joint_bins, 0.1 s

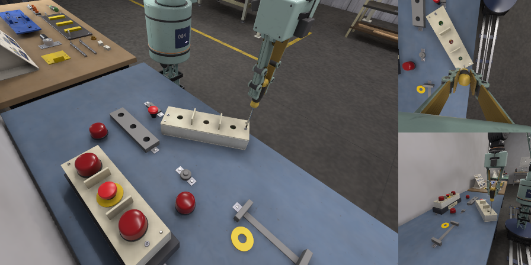R joints 25 49 73 0 58 -22, 888 -392 238, 0 0 -100, 5 100 0, 30. Torso joints 226. Base. Camera 1085 -895 569, -43 53 -74, 72 69 8

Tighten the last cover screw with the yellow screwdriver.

128 128 128 128 128 97 30 128 128 128 128
